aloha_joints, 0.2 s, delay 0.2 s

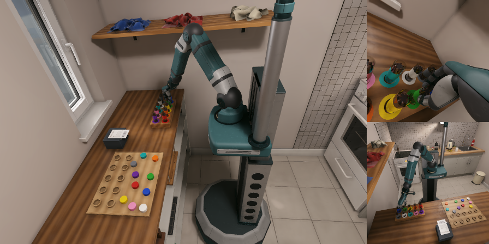R joints 45 37 114 -9 1, 464 -383 103, 2 -1 -100, 70 -72 2, 20, tips 15 29 124, 21 64 126, 4 64 125. Torso joints 727. Base. Camera 118 817 870, 16 -76 -62, -99 -13 -10
[0.786, 0.642, 1.991, -0.158, 0.018, 0.21, 0.015, 0.029, 0.124, 0.021, 0.064, 0.126, 0.004, 0.064, 0.125, 0.727, 0.000, 0.000, 0.000]

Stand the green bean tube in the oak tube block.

[0.788, 0.643, 1.992, -0.159, 0.017, 0.21, 0.016, 0.027, 0.124, 0.021, 0.064, 0.126, 0.004, 0.065, 0.125, 0.727, 0.000, 0.000, 0.000]
